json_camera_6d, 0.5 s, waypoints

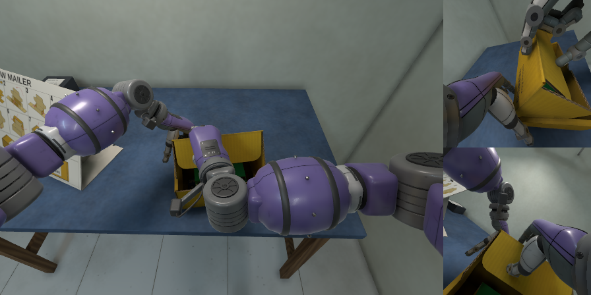R -55 -1 532, -15 6 99, -18 -98 3, 28, tips 16 16 125, 15 76 125, 6 44 74, -10 40 66. L -111 14 646, -2 82 58, -82 32 -47, 67, tips 15 12 123, 16 -96 126, 6 -44 74, -10 -40 66. Base. Head 0 48. Camera 590, 0 -67 -74
{"right": {"position": [-0.055, -0.001, 0.532], "rotation": [-0.971, 0.177, -0.159, -0.184, -0.982, 0.034], "gripper": 0.028, "thumb": [0.016, 0.016, 0.125], "index": [0.015, 0.076, 0.125], "middle": [0.006, 0.044, 0.074], "ring": [-0.010, 0.040, 0.066]}, "left": {"position": [-0.111, 0.014, 0.646], "rotation": [0.571, 0.481, -0.665, -0.820, 0.319, -0.475], "gripper": 0.067, "thumb": [0.015, 0.012, 0.123], "index": [0.016, -0.096, 0.126], "middle": [0.006, -0.044, 0.074], "ring": [-0.010, -0.040, 0.066]}, "base": [0.000, 0.000, 0.000], "head": [0.001, 0.836]}

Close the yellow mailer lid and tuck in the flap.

{"right": {"position": [-0.054, 0.009, 0.540], "rotation": [-0.971, 0.179, -0.156, -0.209, -0.957, 0.200], "gripper": 0.000, "thumb": [0.017, 0.038, 0.120], "index": [0.018, 0.052, 0.120], "middle": [0.006, 0.044, 0.068], "ring": [-0.010, 0.040, 0.060]}, "left": {"position": [-0.111, 0.015, 0.646], "rotation": [0.569, 0.481, -0.666, -0.822, 0.315, -0.474], "gripper": 0.066, "thumb": [0.015, 0.012, 0.123], "index": [0.017, -0.094, 0.126], "middle": [0.006, -0.044, 0.073], "ring": [-0.010, -0.040, 0.065]}, "base": [0.000, 0.000, 0.000], "head": [0.002, 0.836]}
